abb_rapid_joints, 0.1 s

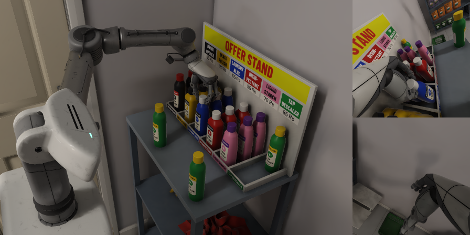R joints 16 127 16 104 120 -74 26, 489 -464 436, 0 0 -100, 100 0 0, 104, tips 9 -10 133, 25 112 135, 7 113 135, -11 113 131. L joints 100 87 -99 85 139 -62 -52, 634 458 168, 0 0 -100, -51 86 0, 26, tips 15 -29 134, 26 -71 135, 6 -72 135, -11 -47 60. Torso joints 652. Base. Camera 68 -439 826, 37 73 -58, 89 -45 0
T_ROB_R: MoveAbsJ [15.7,127.3,15.6,103.6,119.9,-74.0,25.8], vmax, fine, tool0;
T_ROB_R: g_MoveTo 103.7;
T_ROB_R: Set_thumb [8.8,-10.0,133.1];
T_ROB_R: Set_index [24.9,112.2,134.9];
T_ROB_R: Set_middle [6.5,112.7,135.3];
T_ROB_R: Set_ring [-11.4,113.1,131.3];
T_ROB_L: MoveAbsJ [100.4,87.3,-98.6,85.2,138.6,-61.9,-52.4], vmax, fine, tool0;
T_ROB_L: g_MoveTo 26.3;
T_ROB_L: Set_thumb [15.0,-28.9,134.1];
T_ROB_L: Set_index [26.2,-70.7,135.5];
T_ROB_L: Set_middle [6.2,-72.2,135.3];
T_ROB_L: Set_ring [-10.8,-47.0,60.3];
Set_torso [652.3];
Set_base [0.0,0.0,0.0];

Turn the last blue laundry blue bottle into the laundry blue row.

T_ROB_R: MoveAbsJ [15.8,127.3,15.6,103.6,119.9,-74.1,25.8], vmax, fine, tool0;
T_ROB_L: MoveAbsJ [100.9,87.5,-98.2,85.1,138.4,-62.6,-51.9], vmax, fine, tool0;
T_ROB_L: g_MoveTo 27.4;
T_ROB_L: Set_thumb [15.0,-27.9,133.6];
T_ROB_L: Set_index [26.2,-72.7,135.5];
T_ROB_L: Set_middle [6.2,-73.3,135.2];
T_ROB_L: Set_ring [-10.7,-47.1,60.2];
Set_base [-0.1,-0.1,0.0];
